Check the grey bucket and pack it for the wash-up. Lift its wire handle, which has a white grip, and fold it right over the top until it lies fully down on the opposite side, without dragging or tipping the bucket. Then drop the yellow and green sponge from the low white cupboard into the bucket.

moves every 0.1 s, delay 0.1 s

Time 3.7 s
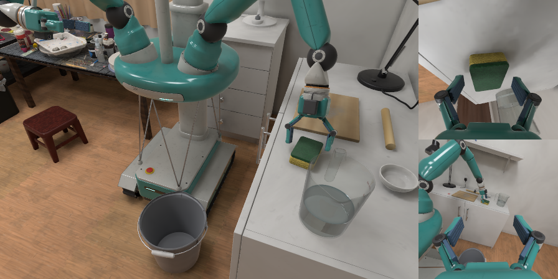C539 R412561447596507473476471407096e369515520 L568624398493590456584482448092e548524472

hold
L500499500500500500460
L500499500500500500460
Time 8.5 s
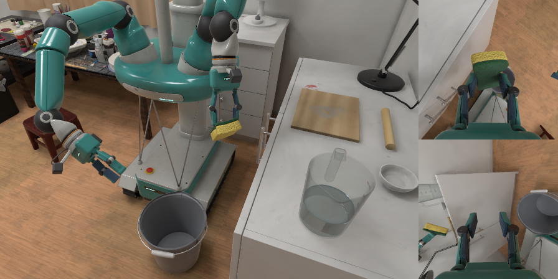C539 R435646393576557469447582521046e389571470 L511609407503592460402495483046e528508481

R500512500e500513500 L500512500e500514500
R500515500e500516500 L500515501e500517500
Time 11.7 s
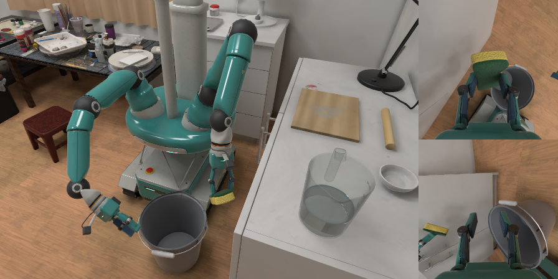C539 R435717393576557469447582521046e389641470 L511680407503592460402495482046e528577480

R500519500e500520500 L501519501e500521500
R500519500e500521500 L500519500e500521500
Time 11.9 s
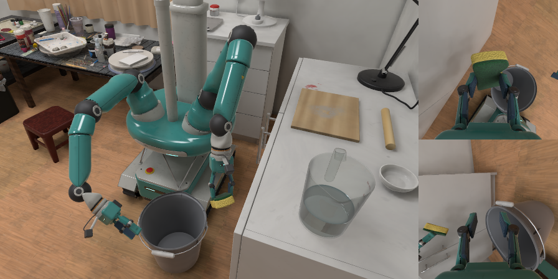C539 R435721393576557469447582521046e389645470 L511685407503592460402495483046e528581480

R500520500e500521500 L500519500e500521500
R500519500e500520500 L500519500e500521500
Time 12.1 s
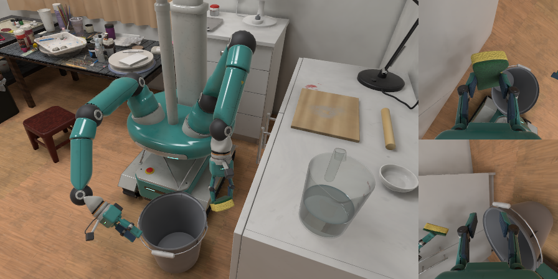C539 R435726393576557469447582521046e389649470 L511689407503592460402495483046e528586480

R500520500e500521500 L500520501e500521499
R500519500e500520500 L500520500e500521499
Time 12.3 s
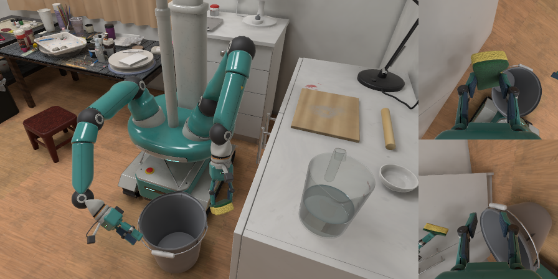C539 R435730393576557469447582521046e389654470 L511693407503592460402495483046e528590480

R500519500e500520500 L500520500e500521500
R500517500e500519500 L500517500e500521501
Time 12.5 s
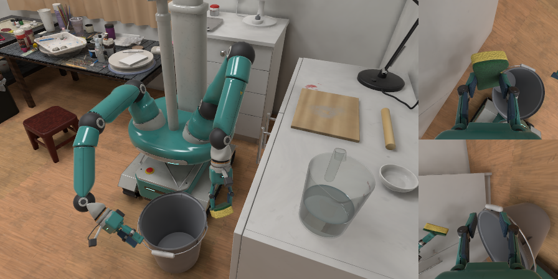C539 R435735393576557469447582521046e389658470 L511698407503592460402495483046e528594480

R501516501e500517501 L500515501e500520503
R500512501e500514501 L500511501e500517504
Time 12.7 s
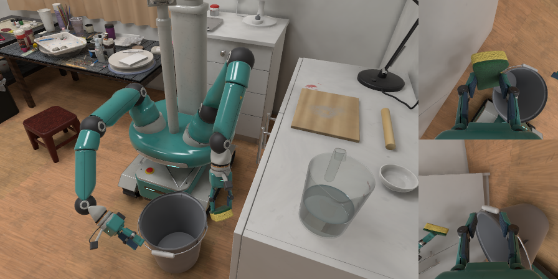C539 R435739393576557469447582521046e389663470 L511702407503592460402495483046e528599480

R500508500e500510500 L500508500e500512502
R500504500 L500505500e500507500
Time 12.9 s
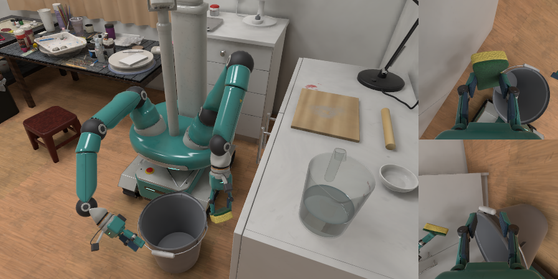C539 R435741393576557469447582522046e389666470 L511704407503592460402495483046e528603481

hold
R500500500
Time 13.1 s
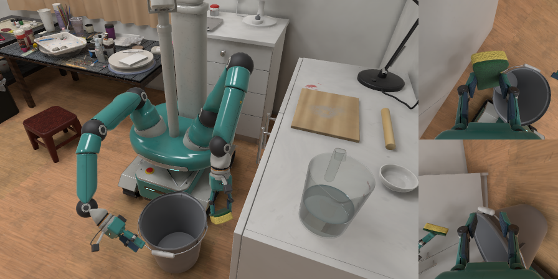C539 R435742393576557469447582521046e389667470 L511705407503592460402495483046e528604481

hold
hold
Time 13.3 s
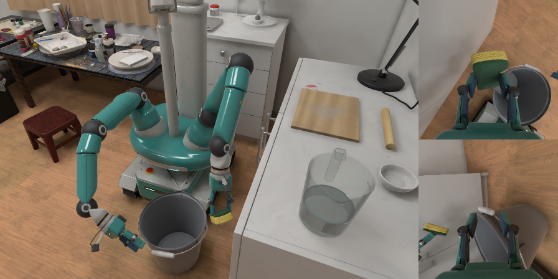C539 R435742393576557469447582521046e389667470 L511705407503592460402495483046e528604481

hold
R505503499
R511507499500501500500
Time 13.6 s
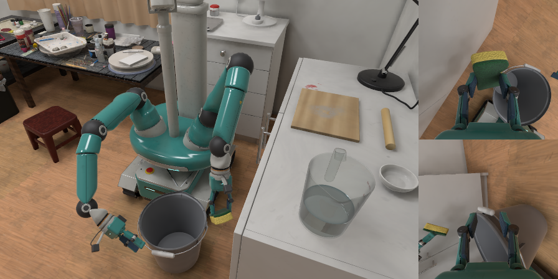C539 R435742393576557469447582521046e389667470 L511705407503592460402495483046e528604481

R520513498
R526517497
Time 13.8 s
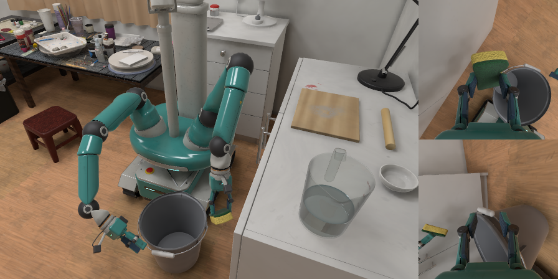C539 R437744393576557469447582522046e390668469 L511706407503592460402495483046e528604481

R526517495
R521514493
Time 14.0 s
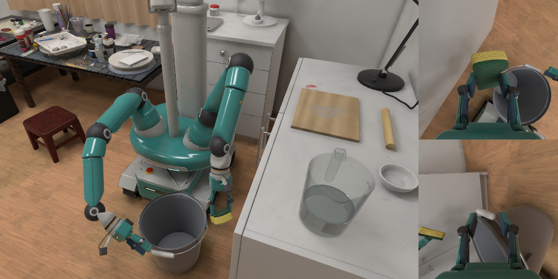C539 R442748392576557469447582522046e394672468 L511706407503592460402495483046e528604481

R514509494
R508505497
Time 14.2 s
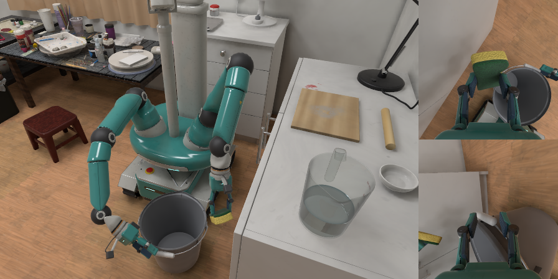C539 R447751390576557469447582522046e398676467 L511705407503592460402495483046e528604481

R504499498498499501500
R502493499496497501500
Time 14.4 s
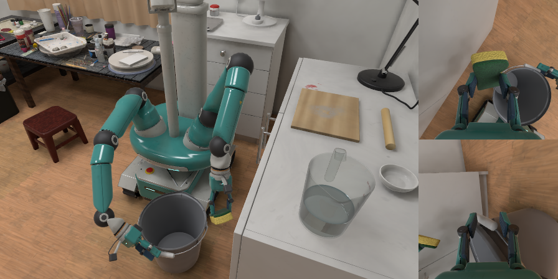C539 R449752390576557469447582522046e399678467 L511705407503592460402495483046e528604481

R501486500493493503500
R501480502490490504500
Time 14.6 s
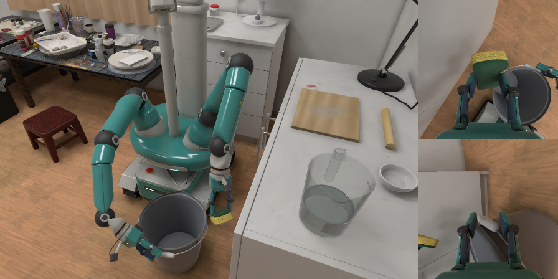C539 R450752389576557469446582519046e400678467 L511706407503592460402495483046e528604481

R502474504486487505500
R503470507484485506500
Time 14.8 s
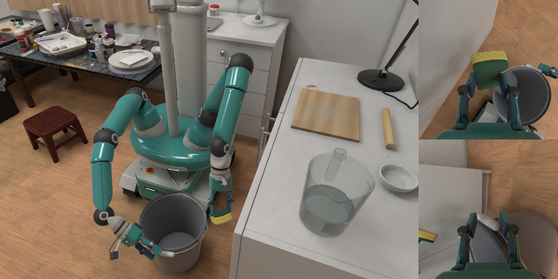C539 R450748390576557470442581509046e399675467 L511706407503592460402495483046e528604481

R503468510482484507500
R504468513482483507500
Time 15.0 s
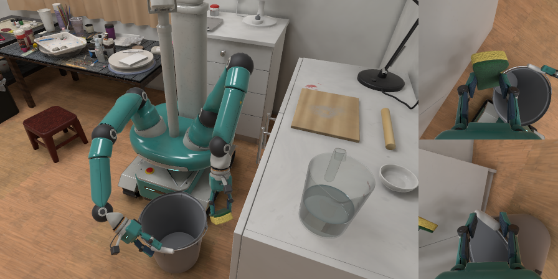C539 R450742391577557472439579493046e399669468 L511706407503592460402495483046e528604481

R504470516482483506500
R504472519482483506500
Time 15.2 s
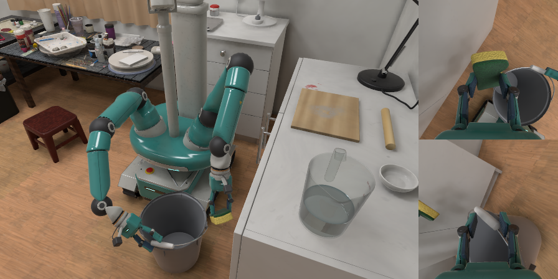C539 R451735394577558473437573475046e398662469 L511706407503592460402495483046e528604481

R504474522482483506500
R505476523482483505500
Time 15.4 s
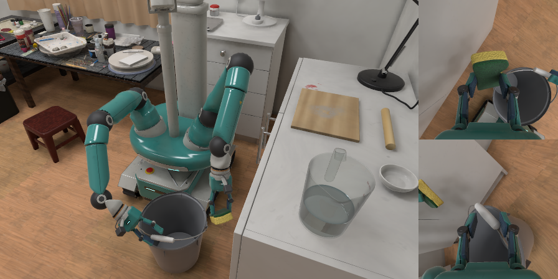C539 R452729397578557475438566458046e397655471 L511706407503592460402495483046e528604481

R504478525482483505500
R504480527482483505500
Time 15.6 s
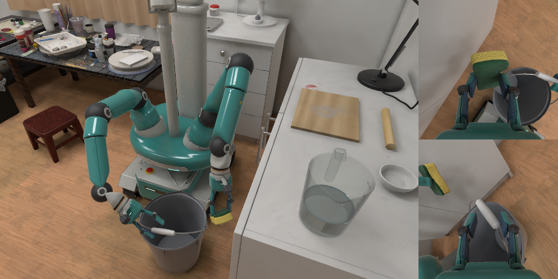C539 R453724402579557477441557442046e396648473 L511706407503592460402495483046e528604481

R504483529482483505500
R504486530482483505500
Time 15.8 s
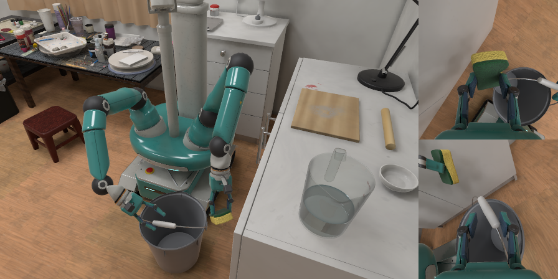C539 R453720408579557478447546428046e395642476 L511706407503592460402495483046e528604481

R504488530482483505500
R503489531481483504500
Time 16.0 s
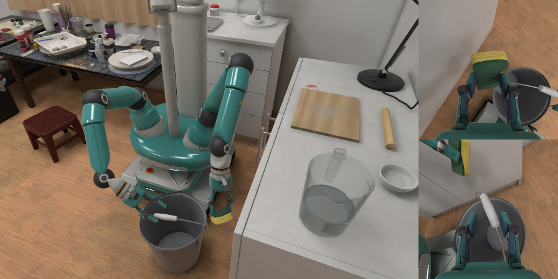C539 R454717414579557480455533417046e394637479 L511706407503592460402495483046e528604481

R503492532481483504500
R503495532482483504500
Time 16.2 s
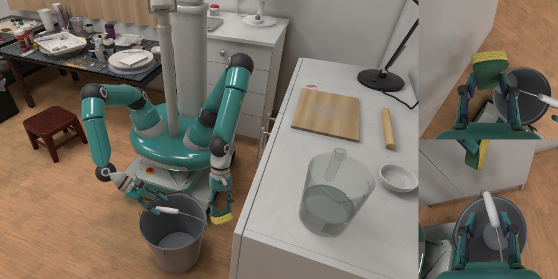C539 R455715421580557482465520408046e393633482 L511706407503592460402495483046e528604481

R503498530482483504500
R503500529481483503500
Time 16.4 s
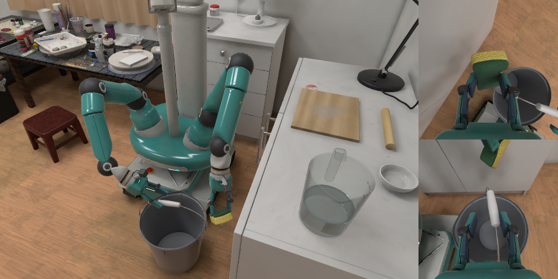C539 R455714428580557484476506403046e393629485 L511706407503592460402495483046e528604481

R504502528481483503500
R505505526481483503500
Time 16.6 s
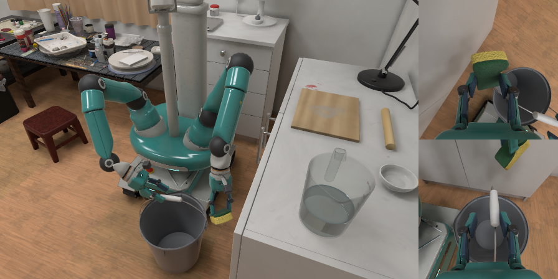C539 R456714434581557486488492401046e392627487 L511706407503592460402495483046e528604481

R507507524481483503500
R509510524481483503500
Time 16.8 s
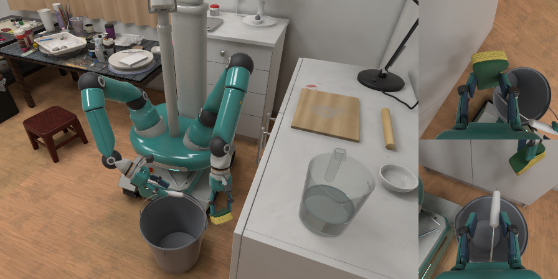C539 R457716440581557488501478403046e392626488 L511706407503592460402495483046e528604481

R510511524481483503500
R509513525481483503500
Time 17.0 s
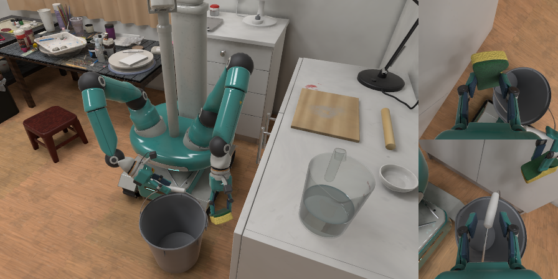C539 R459718444581557489513464407046e392625488 L511706407503592460402495483046e528604481

R508515525481483502500
R507518525481483502500
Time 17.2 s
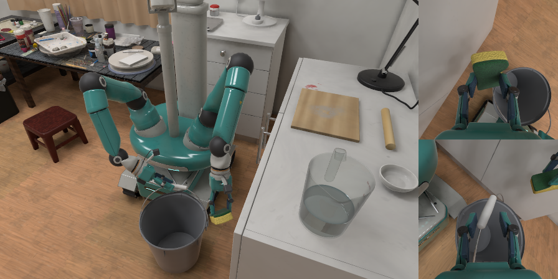C539 R461721450581557491525452416046e393626487 L511706407503592460402495483046e528604481

R505520524481483502500
R504522523481483501500
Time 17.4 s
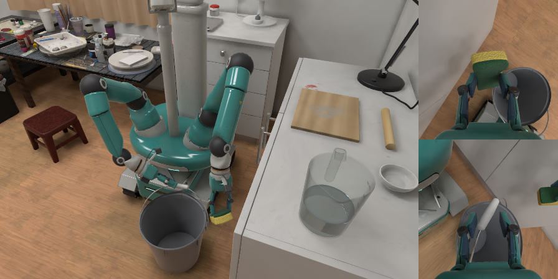C539 R462725455582557493535442427046e394628485 L511706407503592460402495483046e528604481

R503525520481483501500
R503527518480483501500
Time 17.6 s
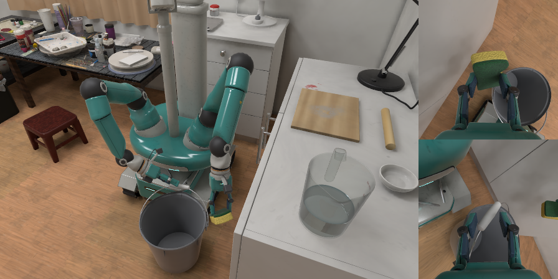C539 R463730460582557496544433440046e394631483 L511706407503592460402495483046e528604481

R501528515480483501500
R500528512481484501500
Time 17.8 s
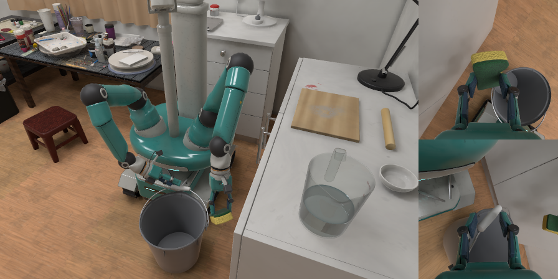C539 R464736464582557497551426456046e394635480 L511706407503592460402495483046e528604481

R500525508484486500500
R499520506487488500500
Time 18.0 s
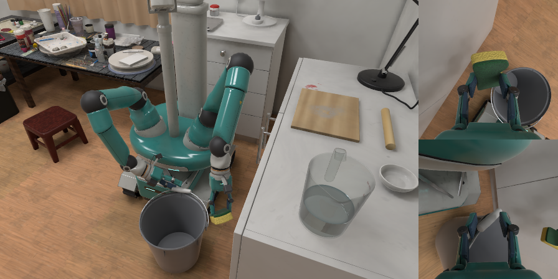C539 R464742466582557499555421473046e393641477 L511706407503592460402495483046e528604481

R499513503491492500500
R499507501495496501500
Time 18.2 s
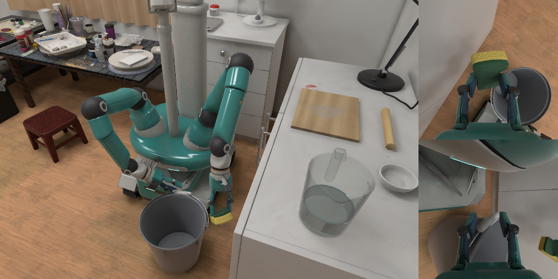C539 R464747468582557501557419486046e393646475 L511706407503592460402495483046e528604481

R500502500
R500499500499500500500
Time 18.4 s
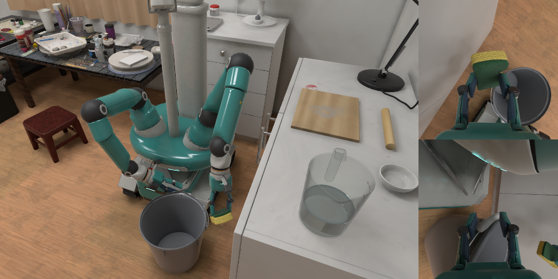C539 R463749468582557501557418492046e393647474 L511706407503592460402495483046e528604481

hold
R500499500
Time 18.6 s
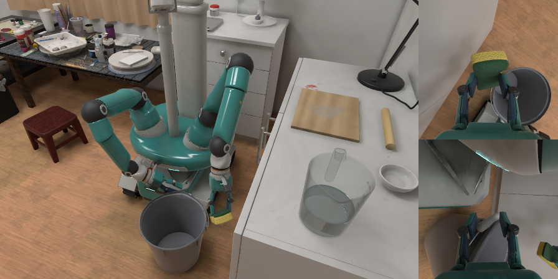C539 R463749468582557501557418492046e393647474 L511706407503592460402495483046e528604481

R500498500
R497496500 L498500501501503498500
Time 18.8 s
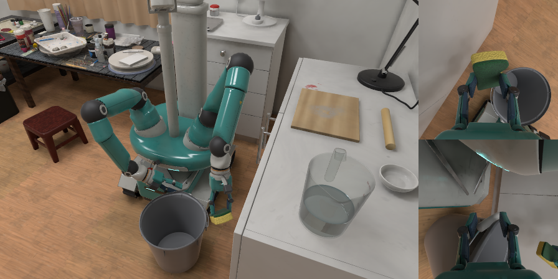C539 R463749468582557501557418492046e392648474 L511706407503592460402495483046e528604481

R492493500 L494502502501507496500
R485489500 L488505503502514493500
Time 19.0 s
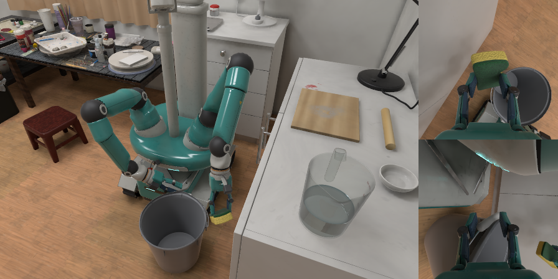C539 R463748468582557501557418492046e392647474 L511706407503592461401496484046e527605481

R479484500 L483508505504521490500
R471479501 L478511507505527486500
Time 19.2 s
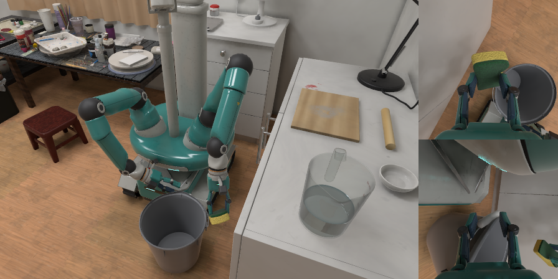C539 R460747468582557501557418492046e389645476 L509707408504592461400501493046e526605480

R466476503 L472513509506532484500
R465476507 L465518512507534483500
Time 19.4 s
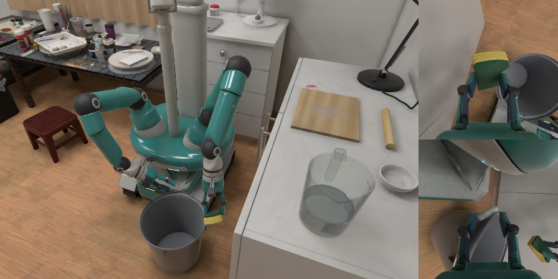C539 R454742468582557501557418492046e384641480 L504709409506593464401511513046e524606477

R467478509 L459523515507534482500
R472482510 L453528516506534483500
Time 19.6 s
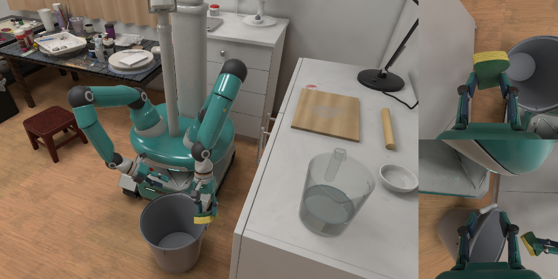C539 R446737469582557500557418492046e378637485 L497713411509594467410522538046e520607472

R479486508 L451532515505535485500
R488491506 L452533515504535487500
